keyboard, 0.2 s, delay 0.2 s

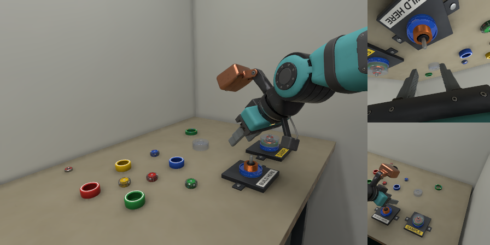R 142 210 541, -33 73 60, -87 1 -49, 47. Base. Camera 300, -1 28 96, 100 4 0

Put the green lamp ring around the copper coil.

> a16 f1 w42 q5 z8
